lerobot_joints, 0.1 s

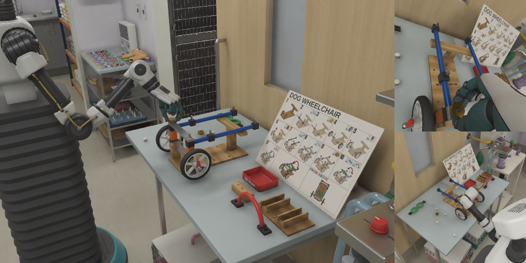R joints 18 14 110 -8 -98 34, 480 -356 170, 0 0 -100, 79 -62 0, 19, tips 10 29 124, 24 63 125, 5 64 125, -10 41 58, -21 40 53. Torso joints 436. Base. Camera 0 -1630 734, 38 82 -42, 90 -44 -5
{"j1.pos": 18.4, "j2.pos": 14.3, "j3.pos": 110.0, "j4.pos": -7.9, "j5.pos": -98.0, "j6.pos": 34.0, "grip.pos": 20, "thumb_x.pos": 9.9, "thumb_y.pos": 29.5, "thumb_z.pos": 123.8, "index_x.pos": 24.4, "index_y.pos": 62.9, "index_z.pos": 124.8, "middle_x.pos": 5.5, "middle_y.pos": 63.9, "middle_z.pos": 124.8, "ring_x.pos": -9.9, "ring_y.pos": 40.7, "ring_z.pos": 58.0, "little_x.pos": -21.5, "little_y.pos": 40.4, "little_z.pos": 52.5, "t1.pos": 435.7, "forward.pos": 0.0, "left.pos": 0.0, "turn_left.pos": 0.0}

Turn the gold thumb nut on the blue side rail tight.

{"j1.pos": 18.6, "j2.pos": 14.1, "j3.pos": 109.8, "j4.pos": -8.3, "j5.pos": -98.2, "j6.pos": 34.3, "grip.pos": 4, "thumb_x.pos": 21.9, "thumb_y.pos": 64.5, "thumb_z.pos": 107.8, "index_x.pos": 21.1, "index_y.pos": 46.1, "index_z.pos": 118.3, "middle_x.pos": 5.3, "middle_y.pos": 46.5, "middle_z.pos": 116.4, "ring_x.pos": -9.9, "ring_y.pos": 41.7, "ring_z.pos": 56.0, "little_x.pos": -21.1, "little_y.pos": 40.5, "little_z.pos": 52.3, "t1.pos": 435.8, "forward.pos": 0.0, "left.pos": 0.0, "turn_left.pos": 0.0}
